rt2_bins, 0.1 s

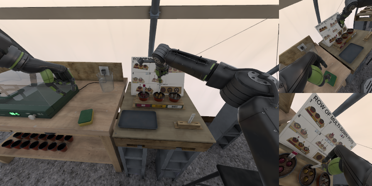R 655 -98 175, 5 -17 -98, 99 -12 7, 0, tips 15 40 124, 17 51 125, 7 45 63, -10 42 56, -22 42 51. L 403 307 253, -10 -24 -96, -94 34 1, 12, tips 15 -28 124, 15 -66 125, 6 -43 75, -10 -40 66, -21 -39 60. Base. Camera 112 5 462, 81 5 -59, 6 -100 0

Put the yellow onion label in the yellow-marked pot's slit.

0 128 128 126 128 128 128 255 128 128 128 128 128 128 128 128 128 128 128 128 128 128 128 128 128 128 128 128 128 223 128 128 128 128 128 128 128 128 128 128 128 128 128 128 128 128 128 128
